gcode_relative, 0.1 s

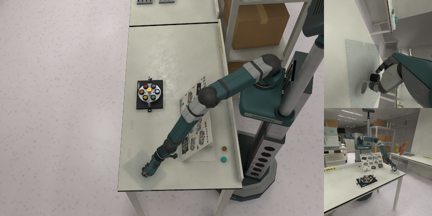R 555 517 923, 61 -4 -79, 6 100 0, 19, tips 15 23 124, 15 71 126, 7 43 71. Base. Camera 191 1030 2565, 21 -48 -85, -95 -31 -6

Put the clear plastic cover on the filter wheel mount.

G91 G1 X0.0 Y0.0 Z0.0 A0.0 B0.0 C0.0 S19.4
